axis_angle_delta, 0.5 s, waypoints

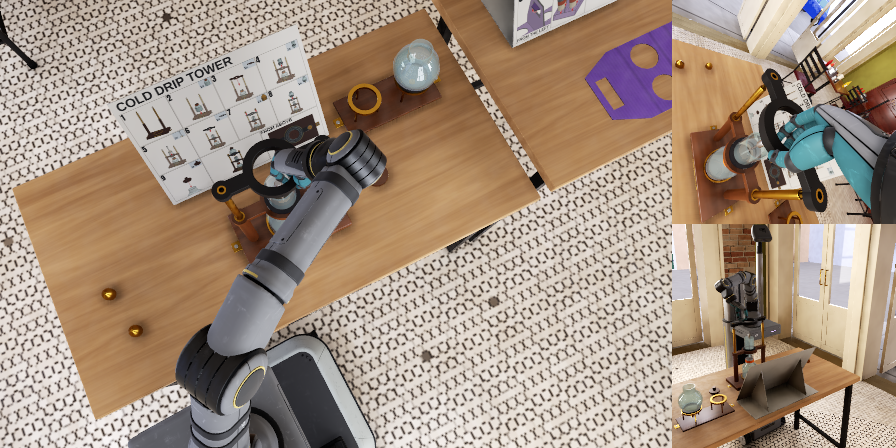R 414 -303 377, -3 0 -100, 84 55 -2, 11, tips 14 30 104, 19 54 104, 4 52 102. Base. Camera 134 -228 1210, 21 -12 -97, -48 -88 0

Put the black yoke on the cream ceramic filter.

position: 0.0 0.1 -1.8; rotation: -0.63 0.78 0.01 0.9; gripper: 0.0; thumb: 0.0 1.6 -0.6; index: -0.1 -0.7 -0.3; middle: 0.0 -0.8 -0.4
base: 0.0 0.0 0.0
